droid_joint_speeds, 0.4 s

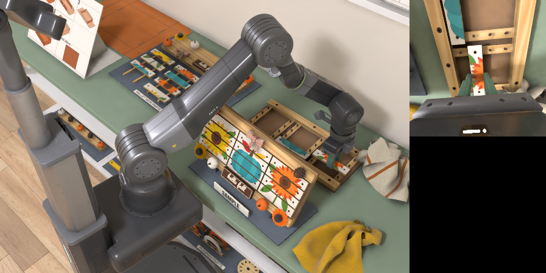R joints 16 60 70 -1 50 66, 614 -228 41, 0 -1 -100, 99 14 0, 27. Torso joints 494. Base. Camera -300 -776 1229, 40 55 -73, 79 -61 -2

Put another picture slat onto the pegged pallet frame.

[0.00, -0.01, 0.01, 0.00, 0.00, 0.00, 0.62, 0.000, 0.000, 0.000, 0.000]
